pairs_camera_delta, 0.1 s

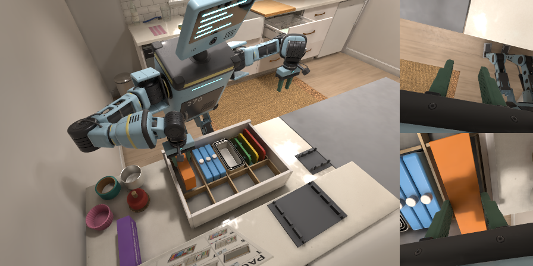R -74 115 786, 5 68 73, -92 32 -24, 45. L 447 -242 1019, 6 68 73, -92 33 -23, 41. Base. Camera 802, -6 -68 -73

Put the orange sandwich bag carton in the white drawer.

R: position x=+0 y=+12 z=+13 rotation rx=-1.1 ry=-2.2 rz=+2.1 grip=-2 | L: position x=+0 y=+0 z=+0 | base forward=+0 left=+0 turn_left=+0.0
